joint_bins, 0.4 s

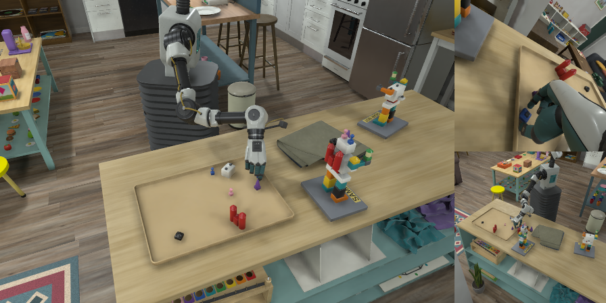R joints 24 48 79 10 -90 72, 446 -647 22, 0 0 -100, 11 -99 0, 17, tips 15 24 124, 15 69 125, 6 44 74, -10 40 66, -21 39 59. Torso joints 262. Base. Camera 448 -1549 833, -11 78 -62, 99 13 -1

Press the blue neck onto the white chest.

129 128 127 128 128 127 26 128 133 128 128 125 128 128 128 128 128 128 128 128 128 128 128 128 128 128
